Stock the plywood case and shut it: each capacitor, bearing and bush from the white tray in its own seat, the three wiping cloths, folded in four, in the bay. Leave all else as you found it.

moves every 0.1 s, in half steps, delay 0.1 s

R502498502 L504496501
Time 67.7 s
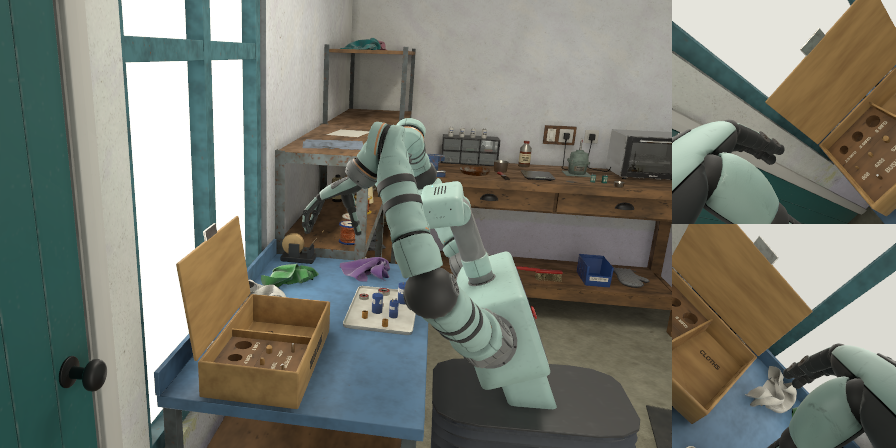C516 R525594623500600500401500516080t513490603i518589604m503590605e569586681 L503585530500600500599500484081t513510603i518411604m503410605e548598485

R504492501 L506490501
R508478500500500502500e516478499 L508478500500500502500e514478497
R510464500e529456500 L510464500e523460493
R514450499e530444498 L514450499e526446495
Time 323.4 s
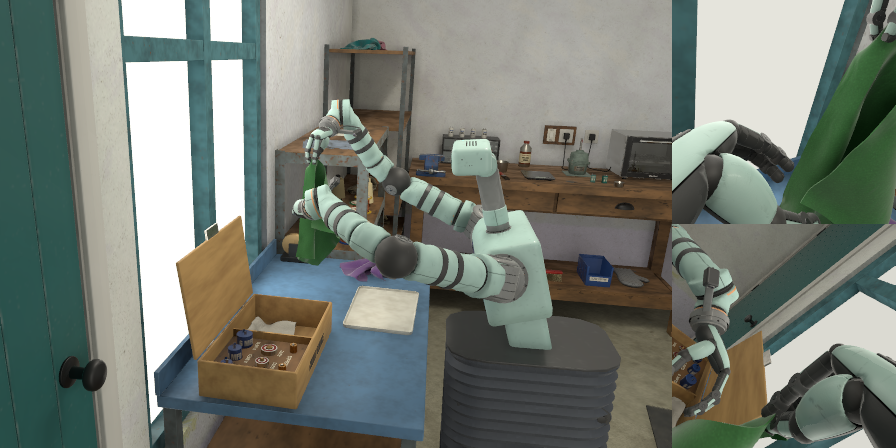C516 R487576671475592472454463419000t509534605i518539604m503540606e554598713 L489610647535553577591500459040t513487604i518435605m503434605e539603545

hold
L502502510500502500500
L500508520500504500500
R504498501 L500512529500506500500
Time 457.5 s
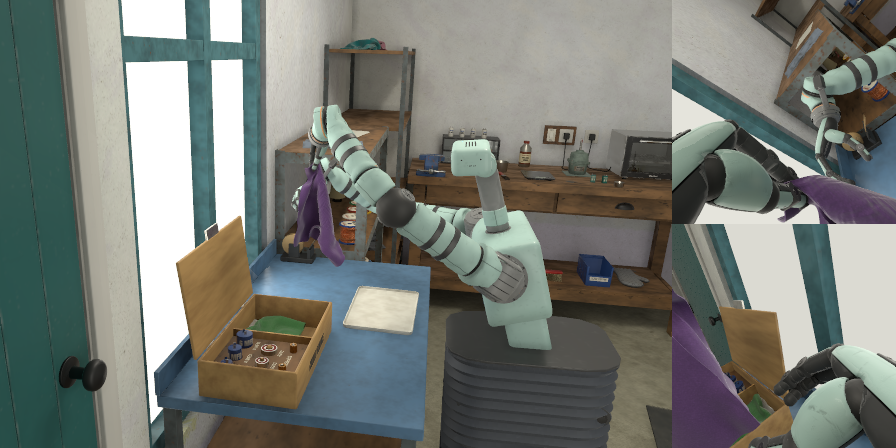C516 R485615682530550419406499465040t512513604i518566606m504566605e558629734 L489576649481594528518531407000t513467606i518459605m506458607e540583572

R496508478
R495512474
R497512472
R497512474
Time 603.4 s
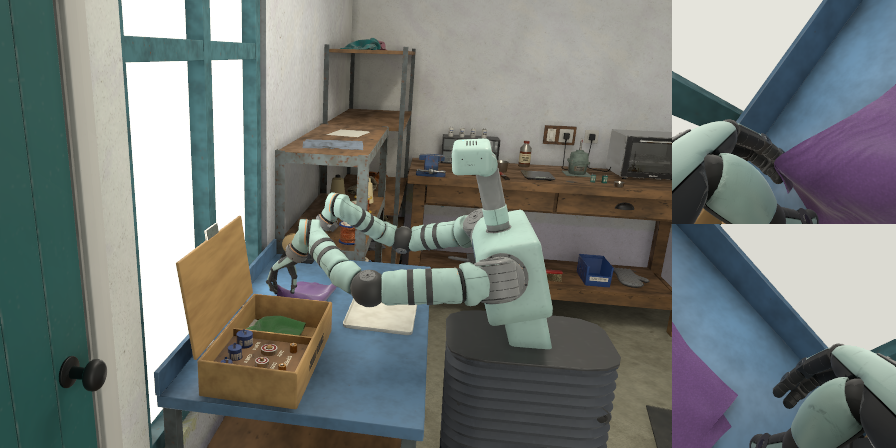C516 R484666714506600499401506516035t513515605i518563605m503563605e565655736 L469670649509599494595490470035t513484605i518437605m504436605e528639584

L503520493502504502500
L501524496502502502500
L501524496502502502500
L501524494502502502500
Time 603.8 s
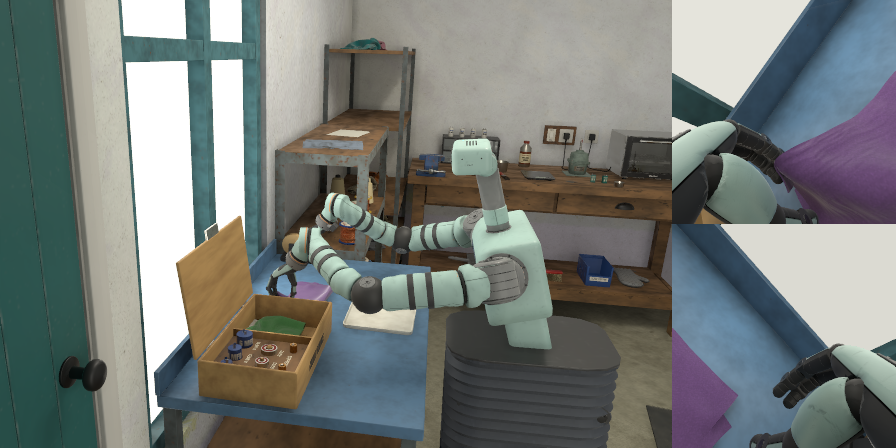C516 R484666714506600499401506516035t513515605i518563605m503563605e565655736 L469675649508600495594491468035t513484605i518437605m504436605e528642581

L499522494504502501500
L499520494
L499518494502500502500
L499512494
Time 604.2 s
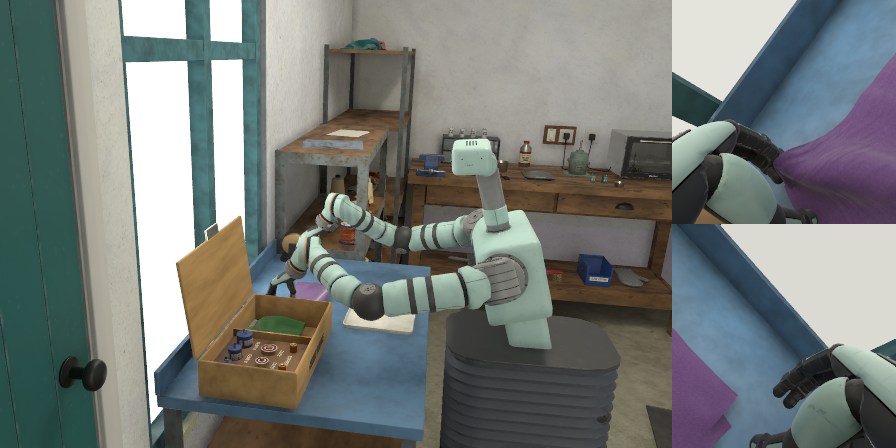C516 R484666714506600499401506516035t513515605i518563605m503563605e565655736 L468681648507600497594493467035t513484605i518436605m504436605e529646580

L501506496
L502502498
hold
hold
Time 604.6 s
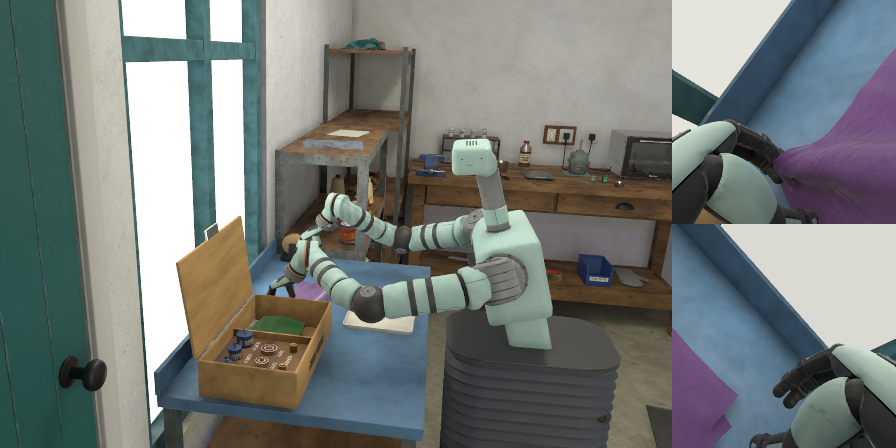C516 R484666714506600499401506516035t513515605i518563605m503563605e565655736 L467682647507600497594493467035t513484605i518436605m504436605e529646580

hold
R501502496500496502500t500501500i500499500m500499500
R499510494501490504500
R497518495501484504500t500505499i500496499m500498499
R495524495501480504500t500502500i500498500m500497500
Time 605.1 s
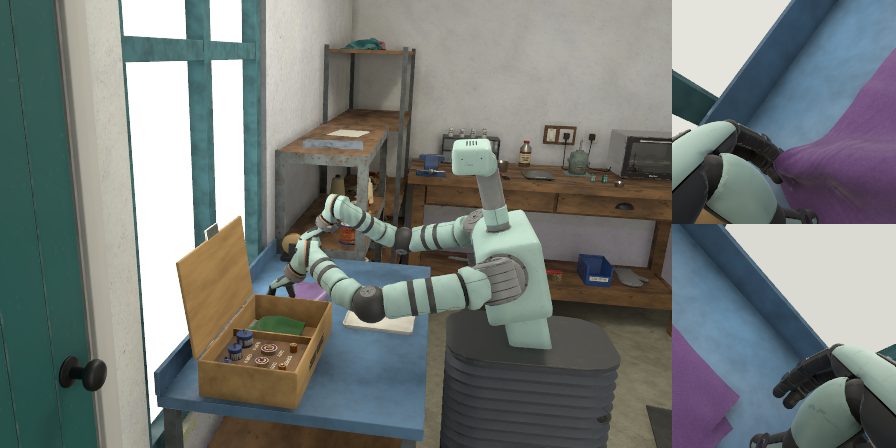C516 R484668713504600499401504511034t513516605i518562605m503563605e566657736 L467682647507600497594493467035t513484605i518436605m504436605e529646580

R495526495501480504500t500504500i500497500m500498500
R496526493501480504500t501509498i500495499m500497499
R496526493501480504500t500501500i500499500m500499500
R497526495501482504500t500505499i500496499m500497499
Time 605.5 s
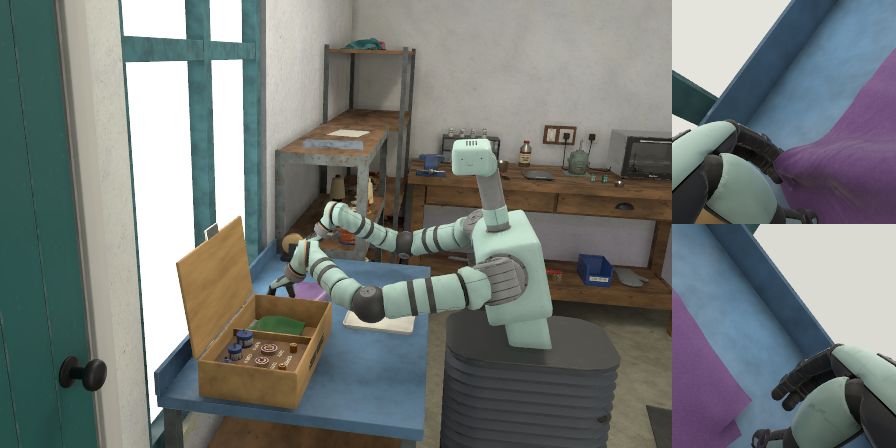C516 R482674712502600500400502495023t513523604i518558605m503559605e568661736 L467682647507600497594493467035t513484605i518436605m504436605e529646580

R497528496498486502500t499497501i500501501m500499501
R497526496498488502500t500501500i500499500
R499522496500490502500t500497501i500501501
R499520496500492500500
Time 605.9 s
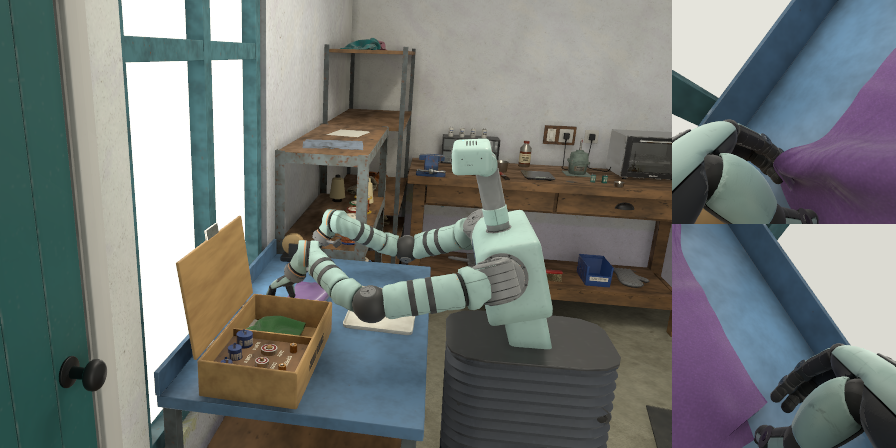C516 R481681712500600500401500485023t513522604i518557605m503558605e570664736 L467682647507600497594493467035t513484605i518436605m504436605e529646580

R499514496500494500500
R501508496500494500500
R502502498
R502498500
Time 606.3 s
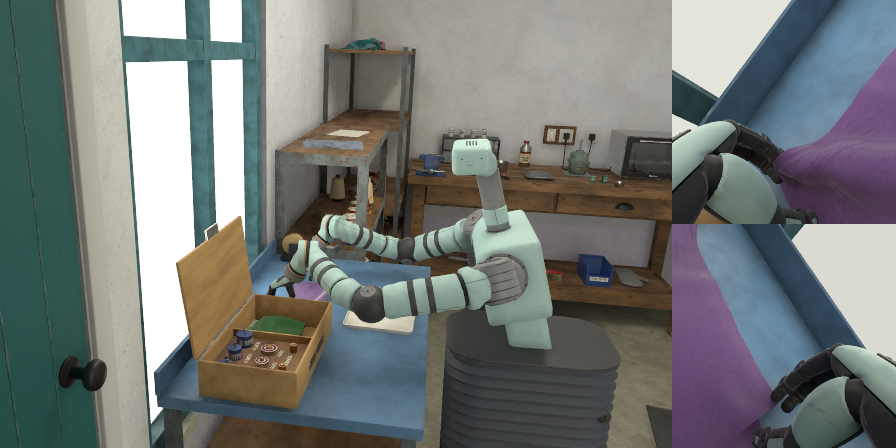C516 R480684711500600500402500480025t513521605i518558606m503558606e570665735 L467682647507600497594493467035t513484605i518436605m504436605e529646580

hold
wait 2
R504496499500500502500
R504500499499500506500
R504502497500500508500
